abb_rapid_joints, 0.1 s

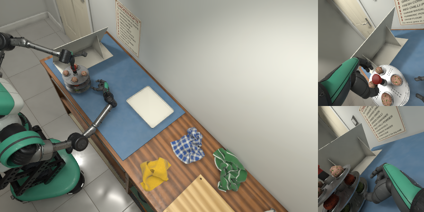R joints 59 9 -31 57 99 -63 6, 613 60 65, -44 85 -30, 89 46 -1, 30, tips 15 16 125, 15 78 126, 6 43 74, -10 40 66, -22 39 59. L joints 146 22 -121 90 99 -104 120, 532 153 245, 2 3 -100, -37 -93 -4, 56, tips 15 -12 124, 24 -82 126, 6 -83 125, -10 -40 66, -21 -39 60. Torso joints 206. Base. Camera 227 -820 1354, 42 31 -85, 74 -65 13
T_ROB_R: MoveAbsJ [58.9,9.5,-31.1,56.7,99.0,-63.1,6.5], vmax, fine, tool0;
T_ROB_R: g_MoveTo 29.5;
T_ROB_R: Set_thumb [14.7,15.9,124.7];
T_ROB_R: Set_index [15.1,77.5,125.7];
T_ROB_R: Set_middle [5.9,43.3,73.8];
T_ROB_R: Set_ring [-10.0,40.4,65.7];
T_ROB_R: Set_little [-21.7,38.8,59.2];
T_ROB_L: MoveAbsJ [146.4,21.8,-120.6,89.8,99.1,-103.7,119.6], vmax, fine, tool0;
T_ROB_L: g_MoveTo 55.9;
T_ROB_L: Set_thumb [14.8,-11.6,124.4];
T_ROB_L: Set_index [23.6,-82.4,125.7];
T_ROB_L: Set_middle [6.2,-82.5,125.0];
T_ROB_L: Set_ring [-9.7,-40.1,65.8];
T_ROB_L: Set_little [-21.0,-38.8,60.0];
Set_torso [206.2];
Set_base [0.0,0.0,0.0];

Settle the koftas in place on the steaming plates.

T_ROB_R: MoveAbsJ [60.8,10.9,-31.8,60.8,97.2,-63.5,12.0], vmax, fine, tool0;
T_ROB_R: g_MoveTo 29.4;
T_ROB_R: Set_thumb [14.8,15.8,124.7];
T_ROB_R: Set_middle [5.9,43.4,73.8];
T_ROB_R: Set_ring [-10.0,40.5,65.6];
T_ROB_R: Set_little [-21.4,39.0,58.7];
T_ROB_L: Set_thumb [15.0,-11.9,124.3];
T_ROB_L: Set_middle [6.1,-82.8,125.0];
T_ROB_L: Set_ring [-9.8,-40.3,65.9];
T_ROB_L: Set_little [-20.7,-38.6,60.0];
Set_base [0.1,-0.1,0.0];
